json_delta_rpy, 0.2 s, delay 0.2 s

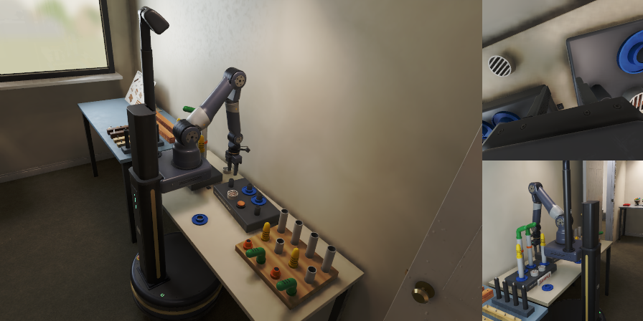R 357 -13 110, -1 -1 -100, -4 -100 1, 52. Base. Camera -613 -1268 1085, 55 67 -49, 80 -60 8

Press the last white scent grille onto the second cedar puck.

{"arm": {"position": {"x": 20.7, "y": 41.0, "z": -11.6}, "rotation": {"roll": -0.4, "pitch": 0.1, "yaw": 0.9}}}
